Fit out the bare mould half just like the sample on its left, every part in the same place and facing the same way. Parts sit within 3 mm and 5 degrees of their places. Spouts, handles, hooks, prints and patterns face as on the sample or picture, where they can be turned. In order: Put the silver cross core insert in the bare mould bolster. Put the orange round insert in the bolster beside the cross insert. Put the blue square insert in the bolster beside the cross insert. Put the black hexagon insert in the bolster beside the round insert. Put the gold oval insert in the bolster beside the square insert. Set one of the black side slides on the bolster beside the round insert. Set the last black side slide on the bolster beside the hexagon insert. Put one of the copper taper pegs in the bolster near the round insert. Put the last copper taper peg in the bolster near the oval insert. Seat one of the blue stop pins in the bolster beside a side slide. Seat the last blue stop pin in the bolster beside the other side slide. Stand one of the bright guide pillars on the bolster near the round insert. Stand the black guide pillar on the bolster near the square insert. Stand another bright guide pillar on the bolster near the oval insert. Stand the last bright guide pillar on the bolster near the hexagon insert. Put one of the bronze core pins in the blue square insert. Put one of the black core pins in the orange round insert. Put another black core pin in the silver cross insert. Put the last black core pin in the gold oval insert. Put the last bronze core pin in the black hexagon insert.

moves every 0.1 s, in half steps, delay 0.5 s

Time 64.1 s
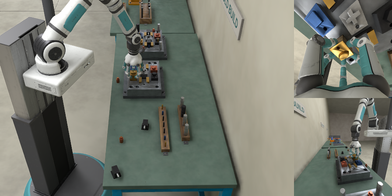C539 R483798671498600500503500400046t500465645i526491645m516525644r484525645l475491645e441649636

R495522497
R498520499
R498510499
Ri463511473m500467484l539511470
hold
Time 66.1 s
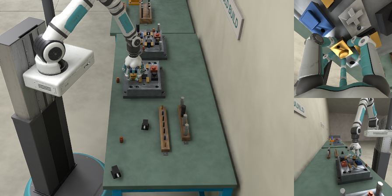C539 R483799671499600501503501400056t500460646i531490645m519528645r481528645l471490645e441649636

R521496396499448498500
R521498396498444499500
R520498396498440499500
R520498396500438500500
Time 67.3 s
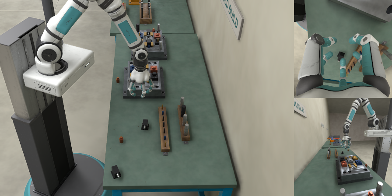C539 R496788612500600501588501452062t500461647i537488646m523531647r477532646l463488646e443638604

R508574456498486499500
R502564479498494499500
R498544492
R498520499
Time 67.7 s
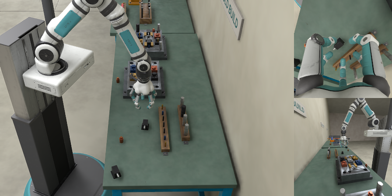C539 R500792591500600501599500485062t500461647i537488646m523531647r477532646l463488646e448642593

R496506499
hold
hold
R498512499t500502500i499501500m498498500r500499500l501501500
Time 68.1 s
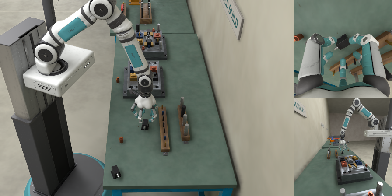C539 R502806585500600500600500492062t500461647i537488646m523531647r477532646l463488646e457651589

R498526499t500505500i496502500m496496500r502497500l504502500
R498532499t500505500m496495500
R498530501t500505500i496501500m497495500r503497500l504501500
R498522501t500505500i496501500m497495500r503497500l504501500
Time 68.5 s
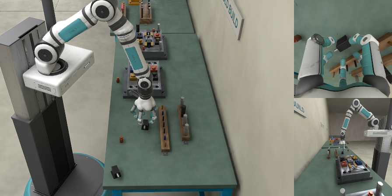C539 R502807585500600500600500492062t500461647i537488646m523531647r477532646l463488646e458652589

R498512499t500505500i496501500m497495500r502497500l504501500
R498504499t500505500i496501500m496495499r502496500l504501500
Rt500505500i496501500m496495499r502496500l504502500
Rt500505500i501500500m499499500r502497500l504502500
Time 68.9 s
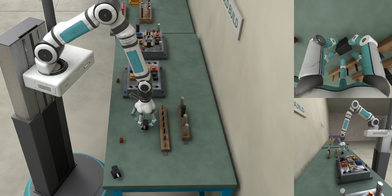C539 R502813585500600500600500492052t500466647i533489646m519527647r479529646l467489646e461657589

R498500499t500505500r503497500l499500500
Rt500505500i501500500r503497500
Rt500505500r503496500
Rt500505500r499500500
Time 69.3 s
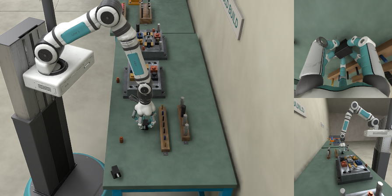C539 R502815585500600500600500492041t500473647i530490647m516522647r482525646l470490647e462658589

Rt500505500
Rt500505500
Rt500505497i491503497m494492496r506491496l509503497
Rt500516490i475508488m485478486r516477486l525508488
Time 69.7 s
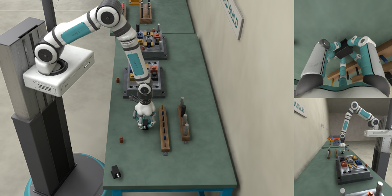C539 R502815585500600500600500492034t500479647i531490647m516522647r484522647l469490647e463658589

Rt500526481i463512476m477468473r523467473l536512476
Rt500528479i461513473m478467471r522467471l538513473
Ri462512473m482468473r518468473
Rm485468474r514468475
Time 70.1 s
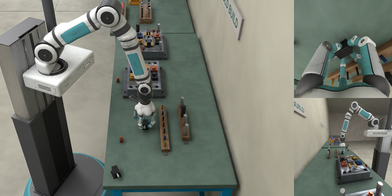C539 R502815585500600500600500492031t500483647i530490647m515522647r484523646l470490646e463658589

Rm486467474
R498494501r513467475
hold
R498494499m488466474r512467475
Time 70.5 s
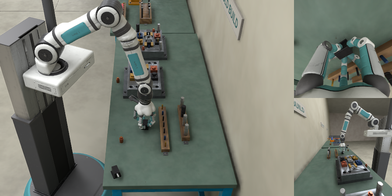C539 R502815585500600500600500492023t500484646i528492646m509519644r492520644l473491645e463658588

R498494499
Rt500528479m488466475r510466476l537513473
hold
R498486499i462512473m489466475r509466476l537514473
R498468499
R497440503i462512472m490466475
R497410511m491465475r508465476l537514472
R498398528
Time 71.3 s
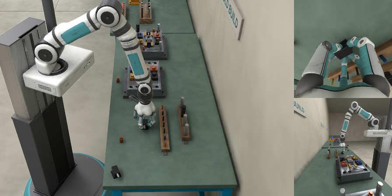C539 R502815585500600500600500492023t500484646i528491646m509519644r492520644l473491645e462658589

R496404545
R494422566i462513472m492465476r506465477l537515472
R496442587500498500500
R494466602
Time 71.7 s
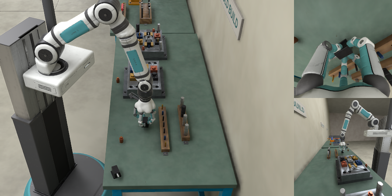C539 R502806586500600500600500492023t500484646i528491646m509519645r491519644l473491645e456649590

R494484608502496499500m493465476r505464477
R494494608502496499500
R492496609m494464476r504464477
R493496610500496500500
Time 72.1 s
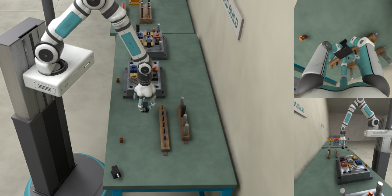C539 R501788598500600500600500492023t500484646i528491646m509519645r491519644l473491645e445639598

R495496610t500528478i462514471m495464477r503464477l538516471
R494496608502496499500
R494496608m496464477r502463477
R494496608502496499500
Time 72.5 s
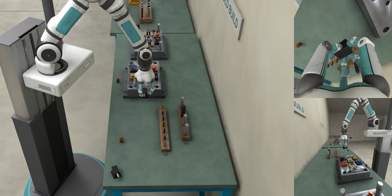C539 R500785621500600500600500494023t500484646i528491646m510519645r491519644l473491645e443639609

R495496610m497464477r501463478
R493496610502496499500
R492496609
R494494608502496499500m498464478r500463478
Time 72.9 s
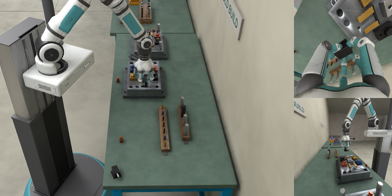C539 R500785645500600499600500497023t500483645i528491645m510519645r491519644l473491645e443642621

R494494608
R494494608500496500500
R492496609i461514470m499463477r499463478
R494502606502498499500
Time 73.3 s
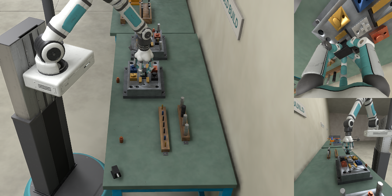C539 R499786670500600500600500500023t500483645i528491645m510519645r491519644l473491645e442647633

R493512598
R496522572502498499500
R496532537
R497528511
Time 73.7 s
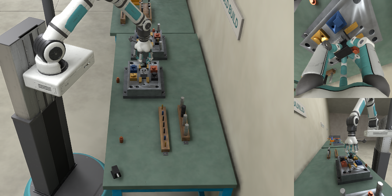C539 R498785694500600499600500502023t500483645i528491645m510519645r491519644l473491645e441655644

hold
R499496498
hold
hold
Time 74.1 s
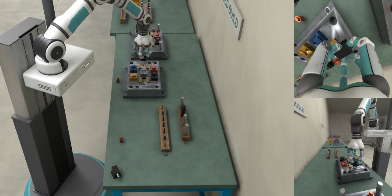C539 R497790712500600499600500503023t500483645i528491645m510518645r491519644l473491645e442666653

hold
Rm499464478l538516470
R497496497
hold
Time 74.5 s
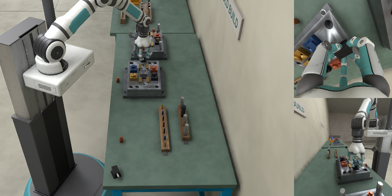C539 R497793713500600500600500503023t500483645i528491645m510518645r491519644l473491645e442667653

R499496498
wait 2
R497506497506502500500
R499516496511502501500
R498518494508502500500
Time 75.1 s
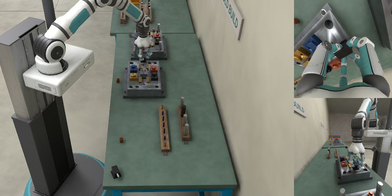C539 R497793713500600500600500503023t500483645i528491645m510518645r491519644l473491645e442667653

R499514496
R498508492
R499504488
R497500482i461515469r498463479l537515472
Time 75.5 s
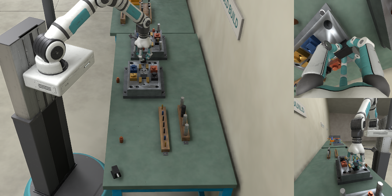C539 R497795713500600504600500502023t500483645i528491645m510518645r491519644l473491645e443667653

R498500480
R498500486
hold
R498500499
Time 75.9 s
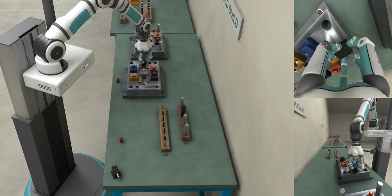C539 R498798712500600505600500502023t500483645i528491645m510518645r491519644l473491645e444668652

hold
R497500497
R497500482
R499500469
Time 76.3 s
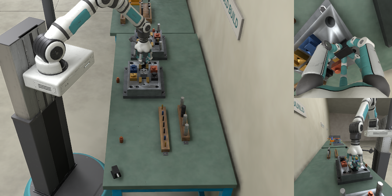C539 R497798709500600505600500502023t500483645i528491645m510518645r491519644l473491645e444667651

R501500460
R499500461
R499500467
R499500475
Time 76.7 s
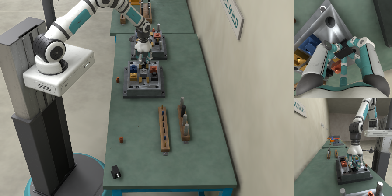C539 R497798708500600505600500502023t500483645i528491645m510518645r491519644l473491645e444666651

hold
hold
hold
Rt500516491i477508488m497480490r500480491l521508489
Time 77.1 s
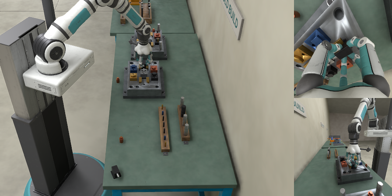C539 R498798701500600505600500502023t500483645i528491646m511518645r491519644l473491645e445663648

R498498499t500501500i499500500m500499500r500499500l501500500
Rt500499500i500500501m501500500r499500500l500500501
Ri500500499m501500500r499500500l500501500
Rt500500499i499500499r498500500l500500499
R498496499t500500499i499500499m501500499l500500499
R498480499t500495499i503499499m503503499r496503499l496499499
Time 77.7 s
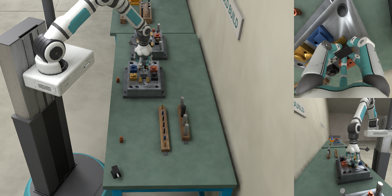C539 R498798700500600505600500502025t500482646i529491646m510519645r491520645l472490645e445663647

R498462492t500485500i508498499m508507500r490507500l490497500
R493452462500498500500t500483501i512496500m511510501r487510501l485496501
R488454431t500486501r490509502
R485470406500496500500i505498501m505505501r495505501l494498501
R482488395500494500500i501500501l499500501
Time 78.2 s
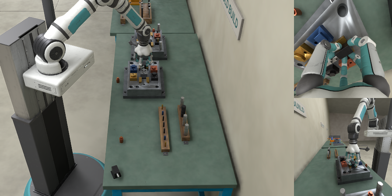C539 R498798700500600505600500502029t500480645i531490646m512521645r490522645l471490645e445662647

R482498389498494501500i499500500
R482498389498496501500i498501500r500500501l502501501
R482498389498494501500i497501500l503501500
R482498389498494501500i497501500l503501500
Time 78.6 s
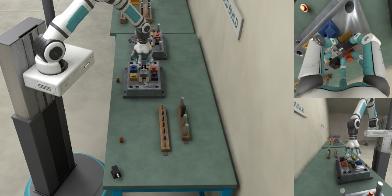C539 R496789690500600506600499503060t500462646i542486646m522531646r478531646l457486646e442651639

R482498389498494499500i497501500l503501500
R480498389498494499500l503501500
R480498389498494501500
R482498389498492501500i499500500
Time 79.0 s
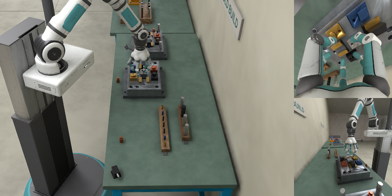C539 R493788666500600505600500507062t500461646i542487647m523532646r477532647l458486647e441643627

R482498389498492501500
R480500389498492501500
R480498389498492499500
R482498389498492499500
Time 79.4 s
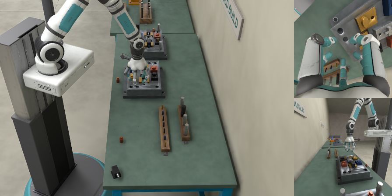C539 R489788642500600505599499512062t500461646i538488647m523532646r477532647l461487647e440638616

R482498391496492499500
R482498391496494501500
R480498389498494501500
R482498389498492499500
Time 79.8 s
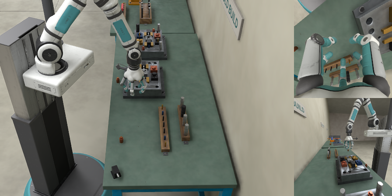C539 R485788618499600504598500518062t500461646i538488647m523532646r477532647l462488647e439635604

R482500389498492499500
R482500389498492501500
R482498389498492501500
R484498388496492499500
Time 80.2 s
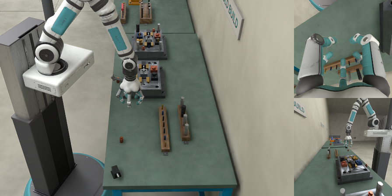C539 R482788594499600503597500523062t500461646i538488647m523532646r477532647l462488647e438634592

R484498388496494499500
R482498389498494501500
R481498387498494501500
R481500387498494499500
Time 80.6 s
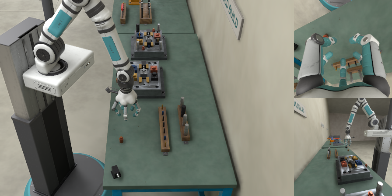C539 R478788570499600503596500529062t500461646i538488647m523532646r477532647l462488647e436634579

R482500389498494499500
R484500390498496501500
R483512392498496501500
R483530399498496501500
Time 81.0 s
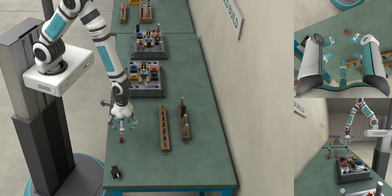C539 R474788546500600502594500534062t500461646i538488647m523532646r477532647l462488647e433636567

R485554421
R491572446498498499500
R496568472
R497548490
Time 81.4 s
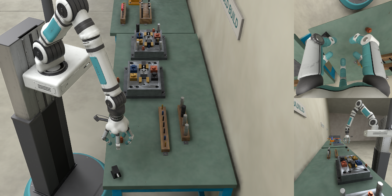C539 R471789521500600501593499538062t500461646i538488647m523532646r477532647l462488647e431640555

R498524501498500501500
hold
hold
hold
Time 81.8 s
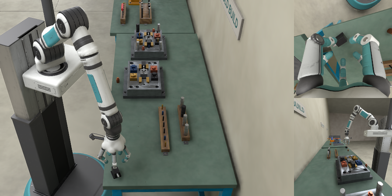C539 R468802506500600501592499540062t500461646i538488647m523532646r477532647l462488647e435652543

hold
hold
R499498502
R499498504
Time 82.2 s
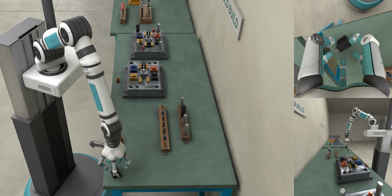C539 R468806505500600500592500540062t500461646i538488647m523532646r477532647l462488647e436654542

hold
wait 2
R498514501t500503500i497501500m498498500r502496500l504501500
R498528501t500504500i495502500m497496500r503495500l505502500
R498534501t500504500r503495500l505502500
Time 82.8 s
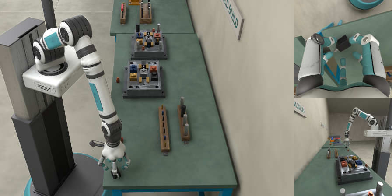C539 R468806506500600500592500540062t500461646i538488647m523532646r477532647l462488647e436654542

R500530500t500504500i495502500m497496500r503495500l505502500
R498522501t500504500i495501500m497496500r503495500l505502500
R498512501t500504500i495501500m497496500r504495500l505502500
R498506501t500504500i495501500m497496500r504495500l505502500
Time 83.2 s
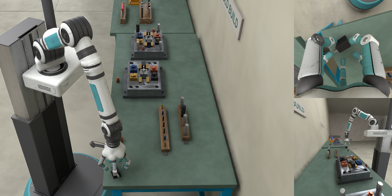C539 R468809506500600501592500540057t500463646i535488647m522530646r479529647l465488647e437656541

Rt500504500i500501500m497496500r504495499l500500499
Rt500504500i500500499m497496500r501499499l500500499
Rt500504500i500500499m497496500
Rt500504501m497496500
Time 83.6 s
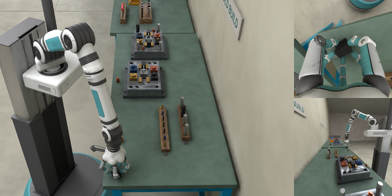C539 R468815506500600500592500540046t500468646i530490647m518525646r482524647l470490647e439660539

Rt500504500m501500500
Rt500505500m501501500
Rt500505500
Rt500505500
